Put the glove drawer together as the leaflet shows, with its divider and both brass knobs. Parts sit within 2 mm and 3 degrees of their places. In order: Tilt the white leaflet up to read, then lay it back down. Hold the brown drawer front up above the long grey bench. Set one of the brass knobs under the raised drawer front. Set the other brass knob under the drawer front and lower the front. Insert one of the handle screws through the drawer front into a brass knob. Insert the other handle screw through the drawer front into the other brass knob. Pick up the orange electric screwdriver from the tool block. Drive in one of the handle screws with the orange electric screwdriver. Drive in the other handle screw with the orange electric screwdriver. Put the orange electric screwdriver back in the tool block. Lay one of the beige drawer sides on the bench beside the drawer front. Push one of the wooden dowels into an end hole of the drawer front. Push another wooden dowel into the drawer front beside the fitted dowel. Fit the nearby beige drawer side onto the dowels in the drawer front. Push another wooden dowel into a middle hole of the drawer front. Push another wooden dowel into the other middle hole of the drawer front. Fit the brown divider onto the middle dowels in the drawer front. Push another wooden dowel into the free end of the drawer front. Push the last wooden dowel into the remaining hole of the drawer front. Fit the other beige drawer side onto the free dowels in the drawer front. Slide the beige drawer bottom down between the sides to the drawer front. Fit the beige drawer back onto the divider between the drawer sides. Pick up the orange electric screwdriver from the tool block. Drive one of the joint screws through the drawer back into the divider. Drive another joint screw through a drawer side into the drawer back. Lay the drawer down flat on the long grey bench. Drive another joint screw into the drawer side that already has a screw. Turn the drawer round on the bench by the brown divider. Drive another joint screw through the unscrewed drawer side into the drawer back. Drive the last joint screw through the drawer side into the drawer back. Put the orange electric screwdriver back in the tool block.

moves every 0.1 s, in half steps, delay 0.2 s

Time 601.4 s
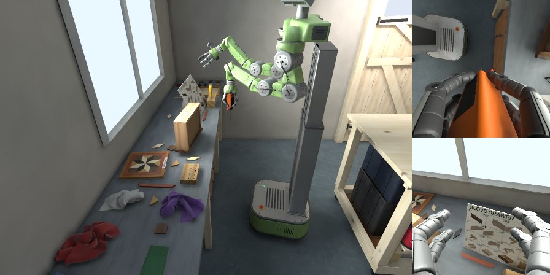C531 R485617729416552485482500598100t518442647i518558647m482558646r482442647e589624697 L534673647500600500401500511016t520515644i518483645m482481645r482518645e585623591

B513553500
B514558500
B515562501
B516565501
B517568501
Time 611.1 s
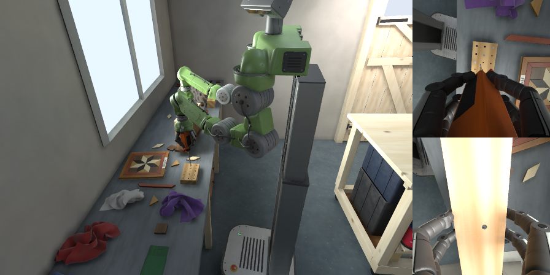C531 R462668614499600500404499527073t518454646i518542646m482542646r482454646e524623571 L466673525508600499400508499016t520515644i518483645m482481645r482518645e515625471

L486484497500458467500e450474511
L487488498500458467500
L487492498501458466500e450484506
L486496497500460465500e449494504
L484498498500460465500e448498503
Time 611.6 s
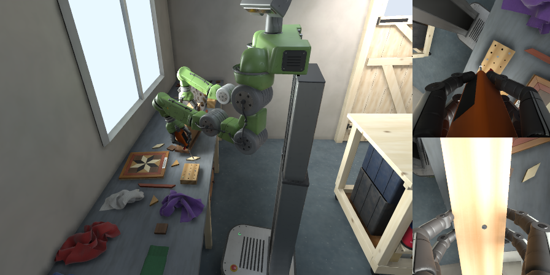C531 R462668614500600500404500527073t518454646i518542646m482542646r482454646e524623571 L463670525535593507414535463016t520515644i518483645m482481645r482518645e503615474

L483496499498460466500e450496500
L487500498500462465500e453500497
Re496498501 L487500498498462463500e455506493
L486500497498462463500
L486500497498462463500
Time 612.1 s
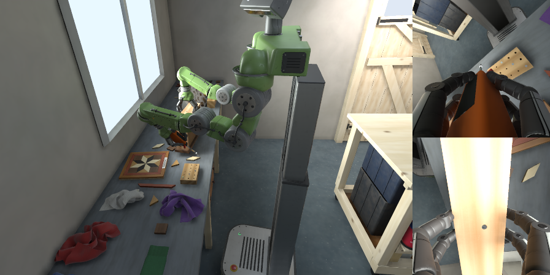C531 R462668614500600500404500527073t518454646i518542646m482542646r482454646e524623571 L459669526558578523448558437016t520515644i518483645m482481645r482518645e491614474

L486500497498462463500
L489500497498462463500
L487500495498462463500
L487500495498462463500
L486500497497464462500
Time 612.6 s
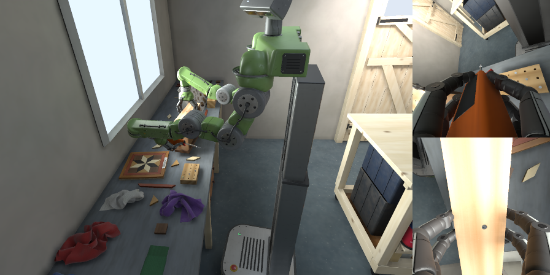C531 R462668614500600500404500527073t518454646i518542646m482542646r482454646e524623571 L455670527570556544494567426016t520515644i518483645m482481645r482518645e482616471

L487500498497464462500
L487500498497464462500
L486500497497464462500
L487500498497464462500
L487500498498464460500
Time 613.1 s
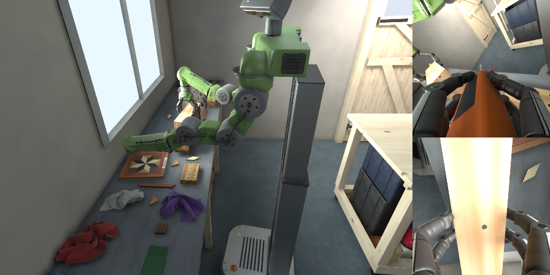C531 R462668614500600500404500527073t518454646i518542646m482542646r482454646e524623571 L451670527567533566541558430015t520515644i518483645m482481645r482518645e479621465

L487500498497466459500
L486500497497466459500
L486500497499468458500
L484500498500468459500
L486500500498470460500
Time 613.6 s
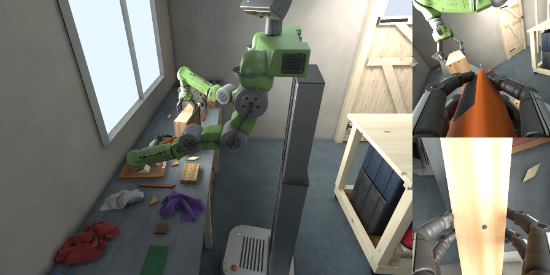C531 R462668614500600500404500527073t518454646i518542646m482542646r482454646e524623571 L446670528552512585578534447015t520515644i518483645m482481645r482518645e482627460

L490500501500472465500
L496498504499478473500
L500498508501486483500
L502498514500492492500
L505498517
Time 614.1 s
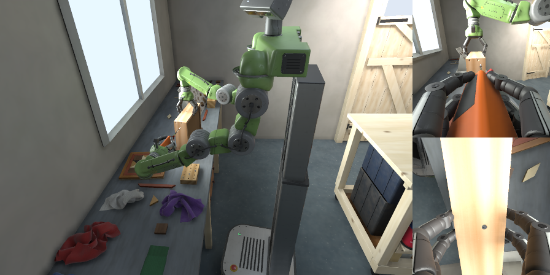C531 R462668614500600500404500527072t518454646i518542646m482542646r482454646e524623571 L442670529530499595595504470015t520515644i518483645m482481645r482518645e489632457

L507496513
hold
hold
hold
hold
